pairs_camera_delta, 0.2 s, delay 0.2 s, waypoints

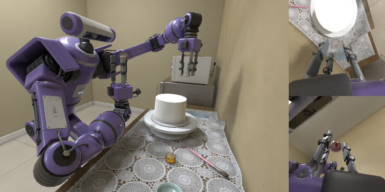R -101 -152 623, 3 -96 -27, 47 25 -84, 38. L 223 -129 767, -4 96 27, -72 -22 66, 40. Camera 391, 3 -96 -27

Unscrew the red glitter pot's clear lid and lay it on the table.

R: position x=+0 y=+0 z=+0 rotation rx=-0.1 ry=-0.3 rz=-0.2 grip=-10 | L: position x=+47 y=+34 z=+24 rotation rx=+0.0 ry=-0.7 rz=-1.3 grip=-9
